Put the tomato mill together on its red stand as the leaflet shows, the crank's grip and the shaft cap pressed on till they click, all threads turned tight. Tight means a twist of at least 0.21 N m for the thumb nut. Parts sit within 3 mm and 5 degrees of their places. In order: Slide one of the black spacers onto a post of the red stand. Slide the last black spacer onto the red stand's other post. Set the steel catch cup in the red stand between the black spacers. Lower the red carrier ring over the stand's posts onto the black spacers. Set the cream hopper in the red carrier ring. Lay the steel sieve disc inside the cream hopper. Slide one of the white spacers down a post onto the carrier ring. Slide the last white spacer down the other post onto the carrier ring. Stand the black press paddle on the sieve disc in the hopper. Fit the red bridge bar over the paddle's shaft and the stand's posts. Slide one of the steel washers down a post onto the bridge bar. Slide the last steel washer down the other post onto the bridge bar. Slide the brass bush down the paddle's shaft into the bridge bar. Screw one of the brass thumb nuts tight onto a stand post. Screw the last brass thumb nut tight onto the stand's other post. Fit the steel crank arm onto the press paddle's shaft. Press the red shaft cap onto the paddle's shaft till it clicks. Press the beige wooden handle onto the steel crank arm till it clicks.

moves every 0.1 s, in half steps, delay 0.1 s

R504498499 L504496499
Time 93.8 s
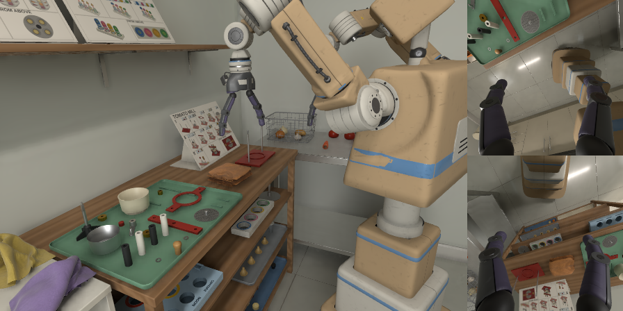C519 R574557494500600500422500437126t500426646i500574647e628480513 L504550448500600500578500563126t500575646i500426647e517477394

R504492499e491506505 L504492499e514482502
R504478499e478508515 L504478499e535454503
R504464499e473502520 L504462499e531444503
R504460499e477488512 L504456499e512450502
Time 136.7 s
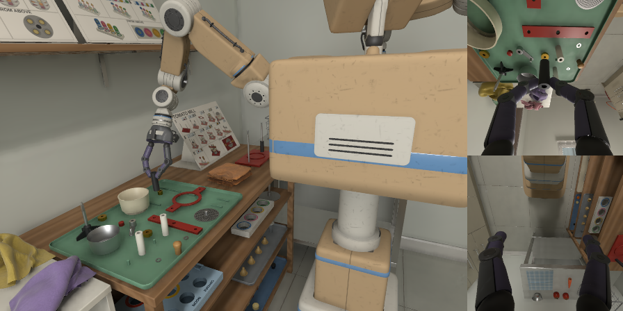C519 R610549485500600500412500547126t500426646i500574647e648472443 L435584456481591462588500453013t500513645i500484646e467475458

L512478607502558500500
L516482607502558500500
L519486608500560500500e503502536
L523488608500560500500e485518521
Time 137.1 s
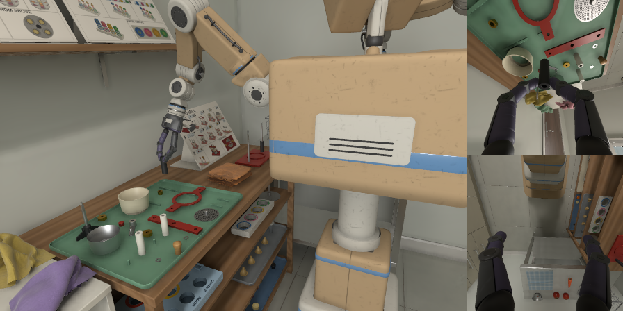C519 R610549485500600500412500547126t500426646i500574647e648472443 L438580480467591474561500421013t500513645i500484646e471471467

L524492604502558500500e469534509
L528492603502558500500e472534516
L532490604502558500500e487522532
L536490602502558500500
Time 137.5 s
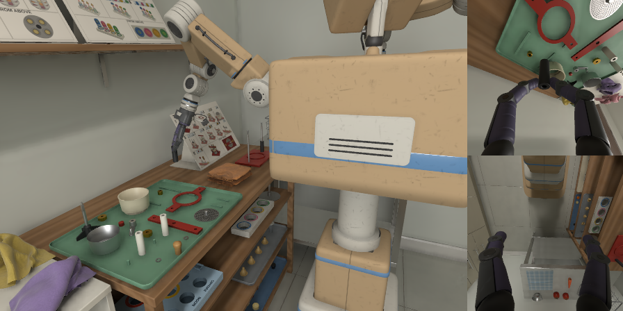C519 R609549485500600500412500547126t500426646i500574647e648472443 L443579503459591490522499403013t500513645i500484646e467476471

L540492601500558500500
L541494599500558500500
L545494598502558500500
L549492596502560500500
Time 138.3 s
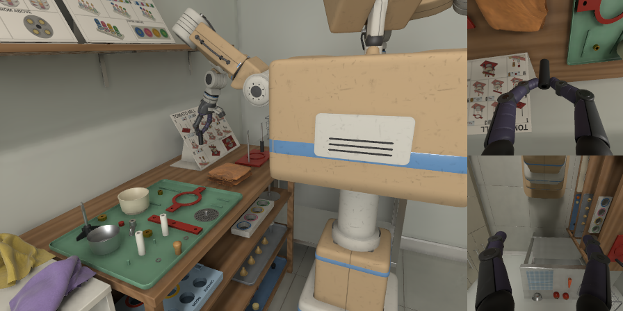C519 R610549485500600500412500547126t500426646i500574647e648471443 L463577546466591524441499419013t500513645i500484646e469481487

L569486580502558500500
L575484578502558500500
L578484575502558500500
L582484570502552500500
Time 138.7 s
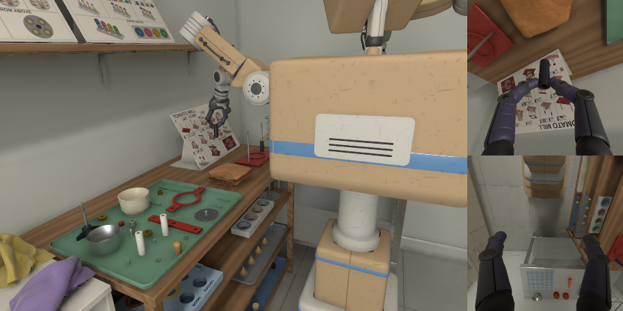C519 R610549485500600500412500547126t500426646i500574647e648472443 L479575564479591536413500451013t500513645i500484646e473482495

L587484564502544498500e543496544
L589482555502534498500e551492545
L588480549502528500500
L579482539500524500500
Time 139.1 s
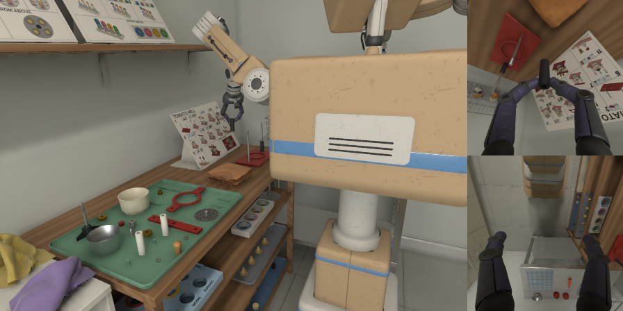C519 R610549485500600500412500547126t500426646i500574647e648471443 L497572578491591541402500479013t500513645i500484646e482481503

L569486528500520498500e534506527
L553490516502516498500e517514522
L538494508502512500500e511512517
L521498503
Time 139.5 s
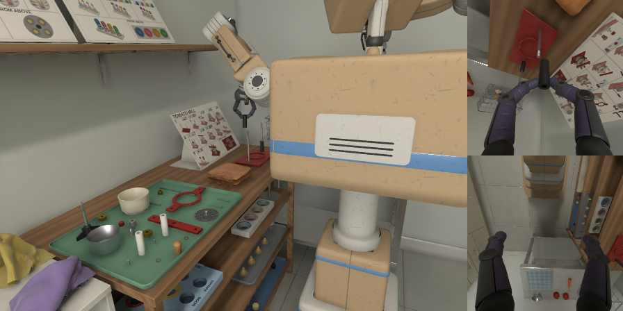C519 R610549485500600500412500547126t500426646i500574647e648472443 L510570584497591541400500493013t500513645i500484646e489482509

L510500500
L506498497502502498500
hold
hold
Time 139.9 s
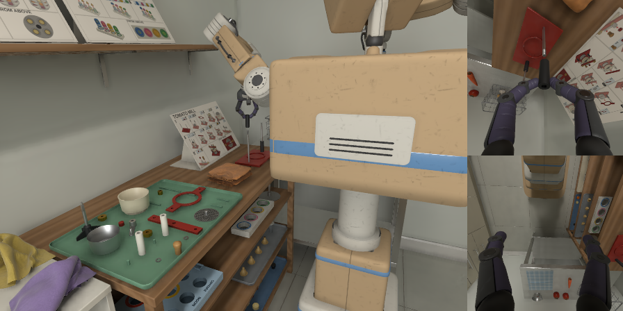C519 R610549485500600500412500547126t500426646i500574647e648471443 L513570585498591542400501495013t500513645i500484646e490482510

hold
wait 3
L499494496
hold
hold
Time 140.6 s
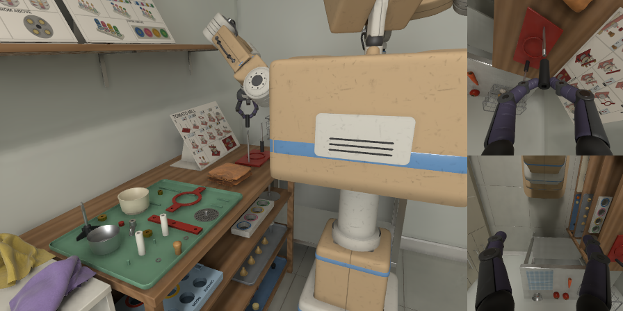C519 R610549485500600500412500547126t500426646i500574647e648471443 L512570584499591542400501495013t500513645i500484646e490483510

hold
L501496496
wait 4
L501498496
L501500494
L500500490502500500500
L500502488504500497500
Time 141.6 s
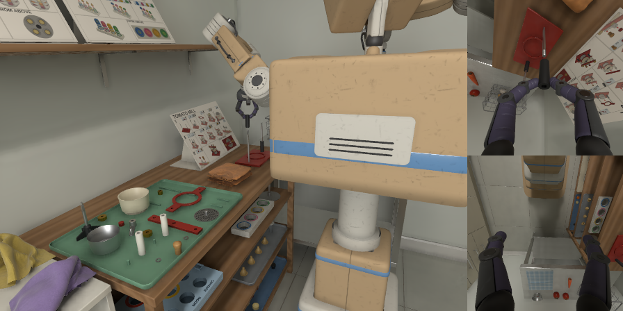C519 R610549485500600500412500547126t500426646i500574647e648471443 L513571584498591542400501495013t500513645i500484646e490483510

L500506488504500497500
L500510488
L499510492502500500500
L499510496
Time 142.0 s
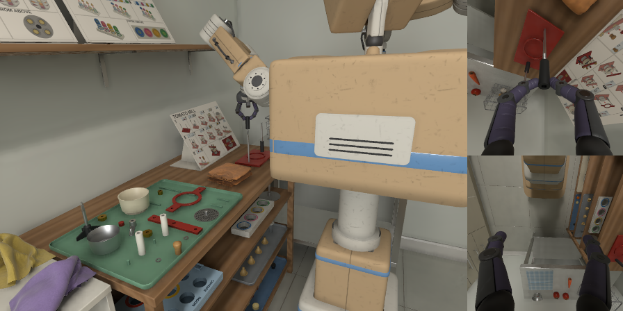C519 R610549485500600500412500547126t500426646i500574647e648471443 L512572582500590544400502495013t500513645i500484646e487484509

L500508498
L501506496
L501502496
hold
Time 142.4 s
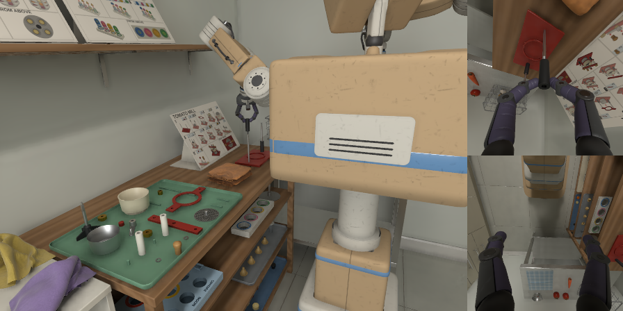C519 R610549485500600500412500547126t500426646i500574647e648472443 L512575582500590544400502495013t500513645i500484646e487485510

hold
L501514496
L501532496
L500548498
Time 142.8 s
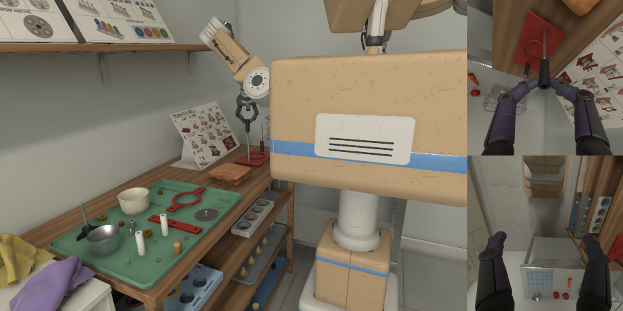C519 R610549485500600500412500547126t500426646i500574647e648471443 L512576582500590544400502495013t500513645i500484646e487486510

L500558498
L501562496
L501562496
L501560496
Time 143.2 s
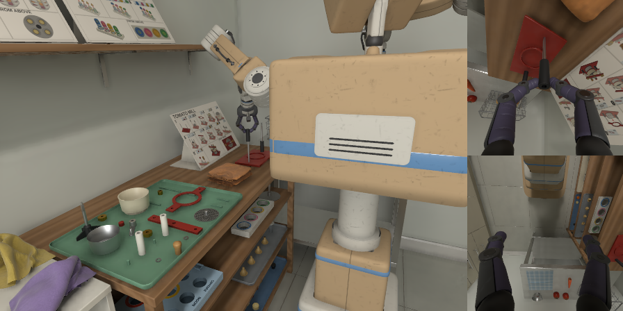C519 R610549485500600500412500547126t500426646i500574647e648471443 L512589582500590544400502495013t500513645i500484646e487492515

L501562496
L501564496
L499560496
L499552496
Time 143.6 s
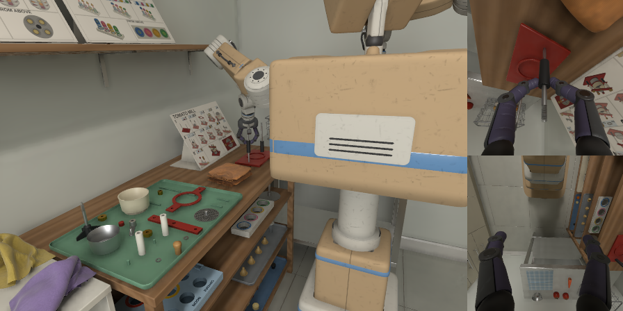C519 R610549485500600500412500547126t500426646i500574647e648471443 L512603582499590544400502495013t500513646i500484646e489500520

L499542496
L501528496
L501516496
L501506496
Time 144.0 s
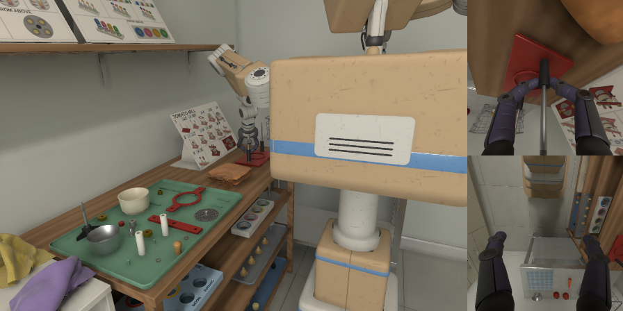C519 R610549485500600500412500547126t500426646i500574647e648471443 L512613582500590544400502495013t500513646i500484646e491506523

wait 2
Lt500490496i500517493
Lt500496499i500506498
Lt500501500i500499500
Lt500503500i500497500
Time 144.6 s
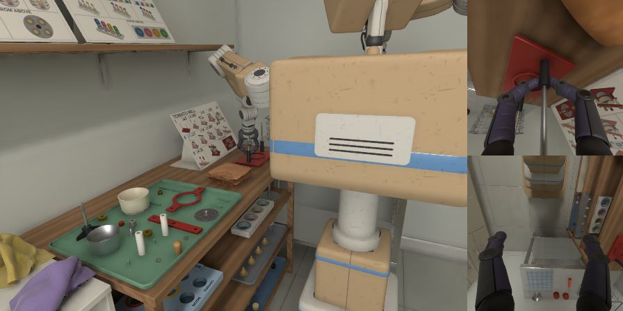C519 R610549485500600500412500547126t500426646i500574647e648472443 L512614582500590544400502495014t500514646i500484646e491507523

Lt500505500i500495500
Lt500507500i500494500
Li500497500
hold
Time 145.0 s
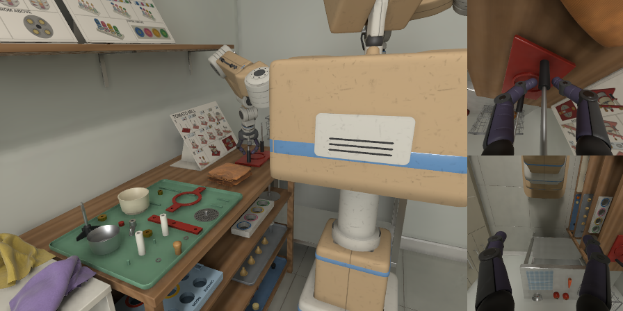C519 R610549485500600500412500547126t500426646i500574647e648472443 L512614582500590544400502495026t500521646i500478646e491507523

hold
L500496498
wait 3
L501492496t500512500i500488500
L502488498t500524500i500476500
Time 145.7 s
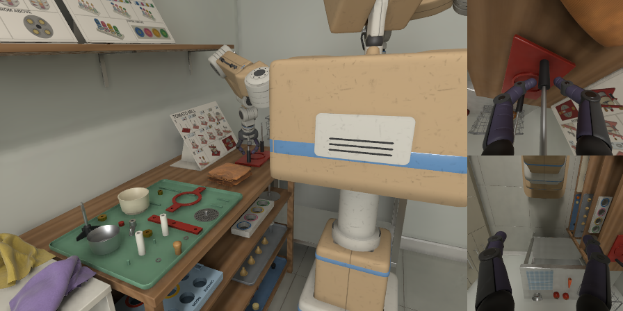C519 R610549485500600500412500547126t500426646i500574647e648471443 L512614582500590544400502495029t500523646i500478646e491507523

L502478498t500533500i500466500
L500468498
L499456496
L499448496
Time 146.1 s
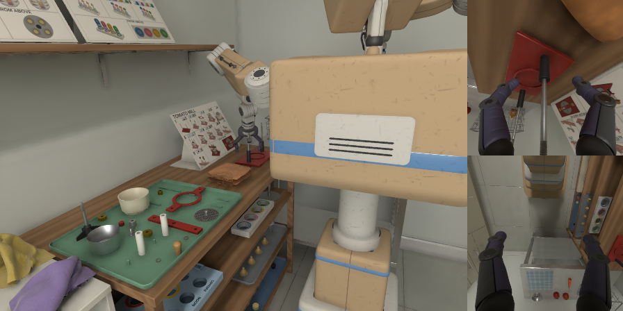C519 R610549485500600500412500547126t500426646i500574647e648471443 L512610582500590544400502495095t500556646i500445647e490505522

L495438493
L488436486e482462474
L467448469e464470463
L448460451500498500500
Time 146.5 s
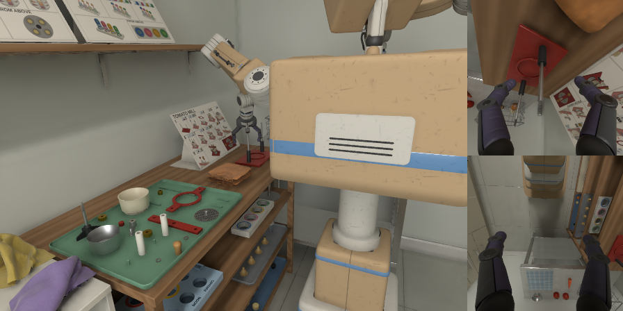C519 R610549485500600500412500547126t500426646i500574647e648471443 L510598580500590544400503495099t500558646i500442646e486498517

L436470437498490500500
L430474428498480500500
L427478422498472500500e453486442
L427480418496466501500
